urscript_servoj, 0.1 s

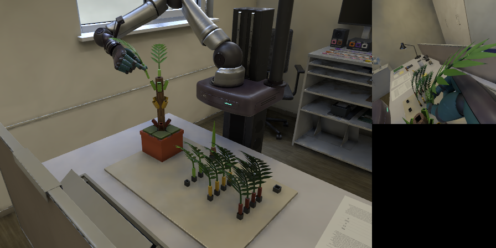R joints 88 53 58 89 16 95 -52, 347 -170 383, -51 69 -51, 78 63 8, 0, tips 15 37 124, 16 59 125, 7 45 62, -10 42 56, -22 42 51. Torso joints 724. Base. Camera 975 681 673, -63 -63 -45, -71 71 -1
servoj([1.5372, 0.9236, 1.0110, 1.5448, 0.2825, 1.6628, -0.8995])
rq_move(255)
set_thumb([0.015, 0.037, 0.124])
set_index([0.016, 0.059, 0.125])
set_middle([0.007, 0.045, 0.062])
set_ring([-0.010, 0.042, 0.056])
set_little([-0.022, 0.042, 0.051])
set_torso([0.724])
set_base([0.000, 0.000, 0.0000])

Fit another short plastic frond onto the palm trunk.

servoj([1.4616, 0.9749, 0.9816, 1.4579, 0.2061, 1.7951, -0.8921])
set_thumb([0.017, 0.049, 0.120])
set_index([0.018, 0.047, 0.121])
set_ring([-0.010, 0.042, 0.057])
set_little([-0.021, 0.041, 0.051])
